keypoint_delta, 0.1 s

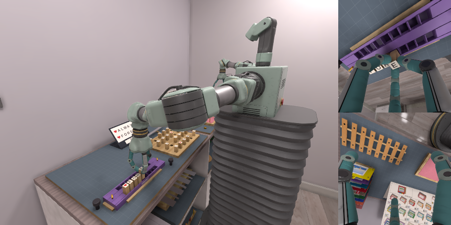R 513 213 1546, 0 100 0, -64 0 -76, 142, tips 0 -82 147, 71 41 147, -71 41 147. L -124 408 561, -3 100 -5, 53 6 85, 16, tips 0 15 146, 15 -8 146, -15 -7 147. Base. Camera 492, -1 28 96, 100 2 0

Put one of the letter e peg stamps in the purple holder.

R500500500t500500500i500500500m500500500 L500514500493499488508501513t500496498i491502496m509504496 B500500500
